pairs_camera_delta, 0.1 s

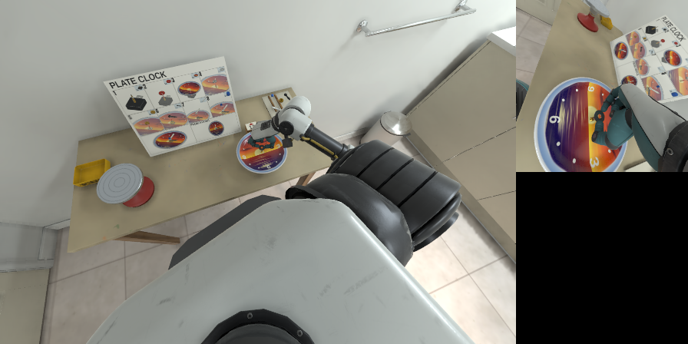R 12 -101 697, 0 42 91, -99 -12 6, 11, tips 17 26 107, 18 60 108, 6 44 67, -10 42 60, -21 41 54. Base. Head -35 65. Camera 1505, 0 -42 -91

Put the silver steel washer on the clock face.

position x=+0 y=+2 z=+5 grip=-3 thumb thumb_x=+0 thumb_y=+1 thumb_z=-1 index index_x=+1 index_y=-3 index_z=-2 middle middle_x=+0 middle_y=+1 middle_z=-1 ring ring_x=+0 ring_y=+0 ring_z=+0 little little_x=+0 little_y=+0 little_z=-1 | base forward=+0 left=+0 turn_left=+0.0 | head pan=+0.2 tilt=-0.1
